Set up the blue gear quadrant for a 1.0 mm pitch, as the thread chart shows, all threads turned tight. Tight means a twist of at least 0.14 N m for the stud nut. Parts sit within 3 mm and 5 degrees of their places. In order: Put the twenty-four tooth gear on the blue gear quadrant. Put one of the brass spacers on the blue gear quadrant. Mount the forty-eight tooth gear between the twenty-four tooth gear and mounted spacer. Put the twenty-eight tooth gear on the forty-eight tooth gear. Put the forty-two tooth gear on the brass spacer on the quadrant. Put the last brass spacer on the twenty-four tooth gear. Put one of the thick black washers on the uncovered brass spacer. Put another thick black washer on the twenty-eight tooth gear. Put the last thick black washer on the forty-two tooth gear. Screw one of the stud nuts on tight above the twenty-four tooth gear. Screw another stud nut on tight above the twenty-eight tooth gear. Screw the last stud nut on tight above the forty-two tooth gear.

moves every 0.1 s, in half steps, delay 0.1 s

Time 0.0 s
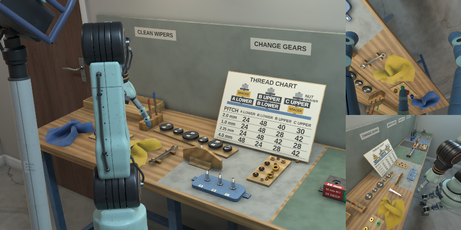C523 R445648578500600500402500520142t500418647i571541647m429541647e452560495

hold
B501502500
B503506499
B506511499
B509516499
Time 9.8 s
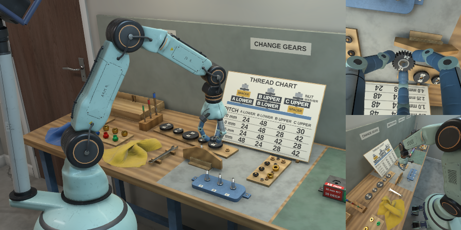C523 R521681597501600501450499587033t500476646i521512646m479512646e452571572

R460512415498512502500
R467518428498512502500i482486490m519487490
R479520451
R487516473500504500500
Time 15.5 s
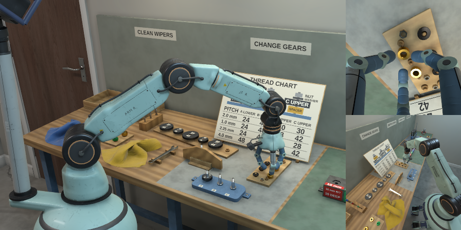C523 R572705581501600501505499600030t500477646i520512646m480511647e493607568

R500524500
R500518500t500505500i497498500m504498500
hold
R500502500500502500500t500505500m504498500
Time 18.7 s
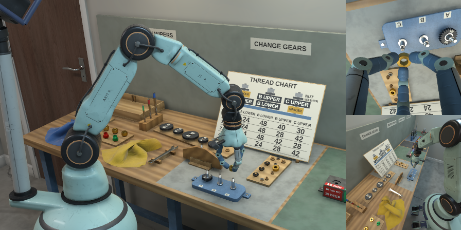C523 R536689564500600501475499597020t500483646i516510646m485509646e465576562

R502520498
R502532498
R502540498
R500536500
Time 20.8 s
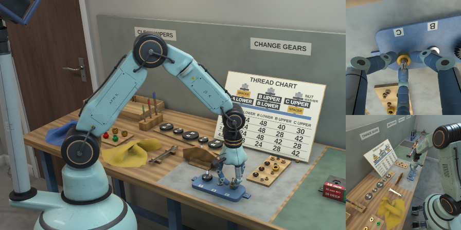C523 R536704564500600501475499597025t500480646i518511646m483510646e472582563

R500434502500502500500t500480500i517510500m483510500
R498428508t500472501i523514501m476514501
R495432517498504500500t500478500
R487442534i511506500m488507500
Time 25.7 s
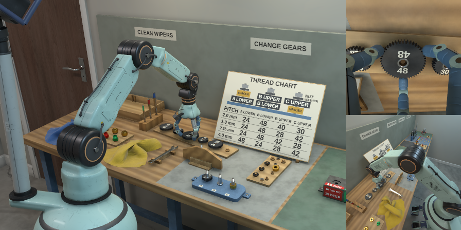C523 R501708669500600500465500594069t500457646i536521646m463521646e456598611

R502464500
R500452498500502500500
R502438490500506500500
R503430482500508500500
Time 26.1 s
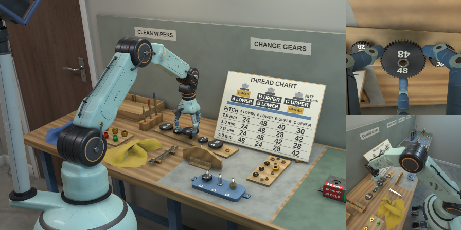C523 R501700669500600501466499594069t500457646i537521646m464521646e454594608

R508430471500508500500
R510440461498510500500
R512454449498514500500
R516464440500516500500
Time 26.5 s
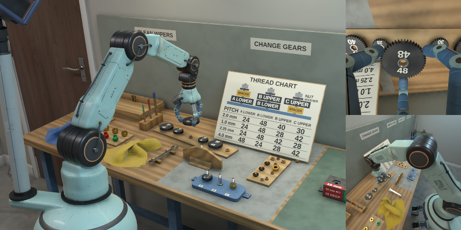C523 R503687662500600500473500596069t500457646i537521646m464521646e452586600

R518474428500518500500
R521486416500522502500
R526494401500528502500
R530496388498532500500
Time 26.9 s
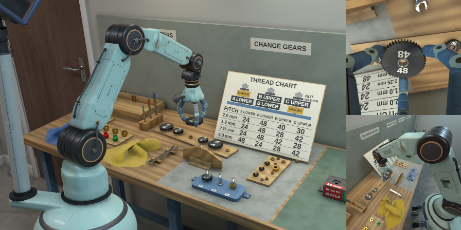C523 R507682645500600501489499599069t500457646i537521646m464521646e451578590

R529498381498534500500
R530498378498536500500i478489493
R530498379498538500500
R529498381498538500500
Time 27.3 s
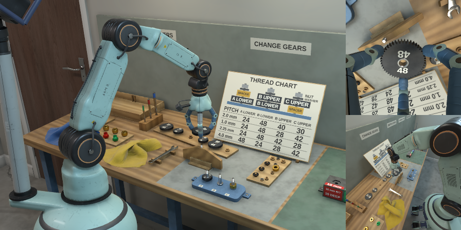C523 R513682619500600501515499599069t500457646i536521646m463521646e450573579

R532500380498540500500
R532500380500540500500
R531502382500538500500
R528506387498536500500
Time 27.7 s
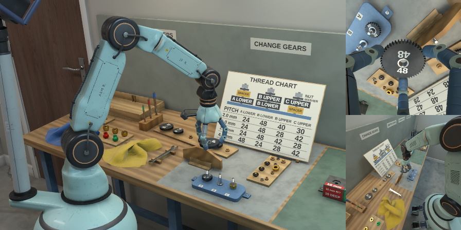C523 R520682593500600501544499590069t500457646i536521646m463521646e452570570

R524514409498532500500
R518518428498524500500
R513516454498516500500
R507512475498508500500
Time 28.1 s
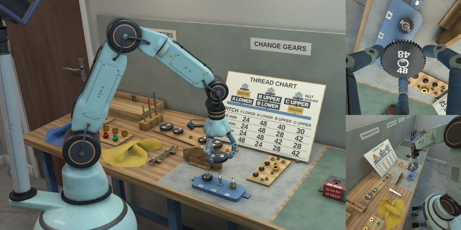C523 R524686574500600501562499579069t500457646i536521646m463521646e456571565

R502506488498504500500
Ri479488494m522489494
hold
hold
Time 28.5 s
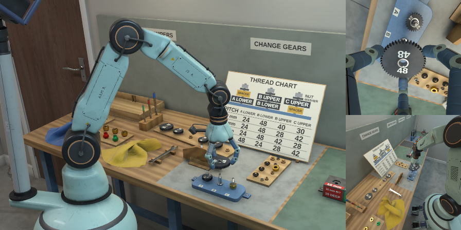C523 R525687571500600500564500577069t500457646i536521646m463521646e456571565

R500510502
R500522502
R500538502
R500548502500498500500
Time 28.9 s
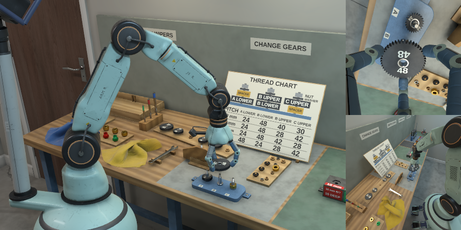C523 R525692572500600500564500577069t500457646i536521646m464521646e459573565

R500542500
R500532500
R500526500
R500524500
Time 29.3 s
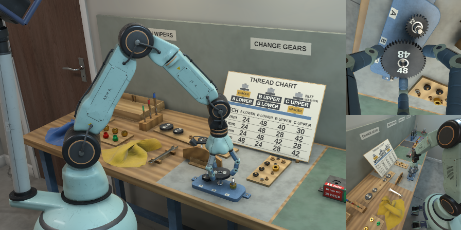C523 R525701572500600500563500577069t500457646i536521646m464521646e464576566

R500522500
R500524500
R500522500
R500518502
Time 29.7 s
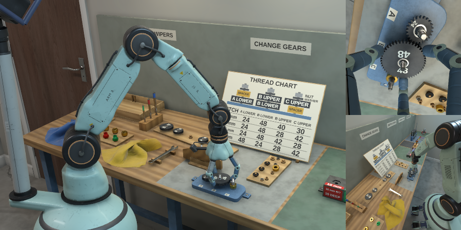C523 R525706572500600500563500577069t500457646i537521646m464521646e467578567

hold
R500502500
hold
hold
Rt500512497i483492496m517492496
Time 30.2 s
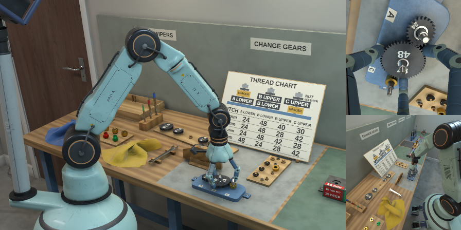C523 R525707572500600500563500577069t500457646i536521646m464521646e468579567

R500502500500502500500t500504499i494497499m506497499
Rt500499500i501500500m499500500
R500498500500498502500t500497500i503501500m497501500
R500490500t500497500i503502500m497502500
R500480500500500500500
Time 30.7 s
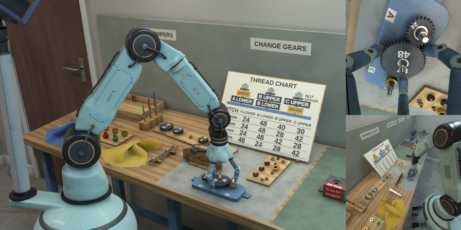C523 R525707572500600500563500578074t500455646i539522646m461522646e468579567

R500458500
R500440502t500506500i495497500m505497500
R499430506t500512500i490494500m510494500
R498430512t500512500m510494500
